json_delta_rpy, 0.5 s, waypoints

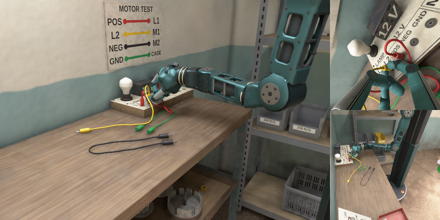R 527 -242 63, 75 -18 -64, -61 18 -77, 21, tips 0 29 105, 13 7 150, -10 6 149. Base. Camera 206 673 359, 26 -90 -34, -96 -28 1

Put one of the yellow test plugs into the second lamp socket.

{"arm": {"position": {"x": 0.5, "y": -0.4, "z": -17.6}, "rotation": {"roll": 0.0, "pitch": 0.3, "yaw": 0.0}, "grip": 0.04, "thumb": {"thumb_x": 0.0, "thumb_y": -0.1, "thumb_z": 0.1}, "index": {"index_x": -19.0, "index_y": -11.0, "index_z": -12.1}, "middle": {"middle_x": 17.3, "middle_y": -9.8, "middle_z": -11.6}}}
